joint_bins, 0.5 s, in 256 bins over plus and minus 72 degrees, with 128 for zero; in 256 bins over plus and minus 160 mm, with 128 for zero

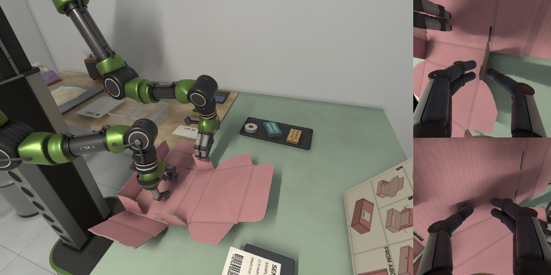R joints -25 9 87 -14 -98 -63, 503 4 30, 10 46 -88, 1 89 46, 30, tips 0 -24 146, 12 23 146, -12 23 147. L joints -7 19 82 -17 -101 -87, 580 135 75, 0 -40 -92, 2 92 -40, 18, tips 0 16 143, 12 -18 145, -12 -18 145. Torso joints 701. Base. Camera 818 -402 588, -31 74 -59, 93 36 -4

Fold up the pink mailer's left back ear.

128 128 128 128 128 128 102 128 128 128 128 128 128 128 128 128 124 130 122 122 129 132 23 128 134 133 128 125 131 128 125 131 128 128 128 128
